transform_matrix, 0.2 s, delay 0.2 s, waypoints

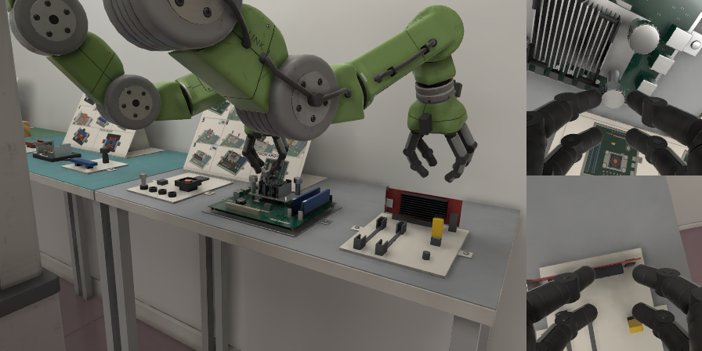R 569 -337 1020, 42 -7 -90, -17 -99 0, 30, tips 18 -23 147, 18 23 147, -18 23 147, -18 -23 147. L 578 69 964, 24 10 -97, -38 93 0, 20, tips 18 17 147, 18 -18 147, -18 -17 147, -18 18 147. Base. Camera -232 -488 1192, 79 56 -25, 58 -82 1
right matrix: 0.892 -0.170 0.420 0.569 -0.154 -0.985 -0.072 -0.337 0.426 0.000 -0.905 1.020; gripper: 0.030; thumb: 0.018 -0.023 0.147; index: 0.018 0.023 0.147; middle: -0.018 0.023 0.147; ring: -0.018 -0.023 0.147
left matrix: -0.894 -0.378 0.240 0.578 -0.366 0.926 0.096 0.069 -0.258 -0.002 -0.966 0.964; gripper: 0.020; thumb: 0.018 0.017 0.147; index: 0.018 -0.018 0.147; middle: -0.018 -0.017 0.147; ring: -0.018 0.018 0.147
base: 0.000 0.000 0.000

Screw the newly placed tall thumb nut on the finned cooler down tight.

right matrix: 0.892 -0.183 0.414 0.568 -0.168 -0.983 -0.073 -0.337 0.421 -0.004 -0.907 1.020; thumb: 0.018 -0.023 0.146; index: 0.018 0.024 0.147; middle: -0.018 0.024 0.147; ring: -0.018 -0.024 0.147
left matrix: -0.495 -0.859 0.133 0.572 -0.829 0.512 0.224 0.075 -0.260 0.001 -0.966 0.962; gripper: 0.000; thumb: 0.018 0.000 0.139; index: 0.018 0.005 0.136; middle: -0.018 0.007 0.135; ring: -0.018 -0.006 0.136
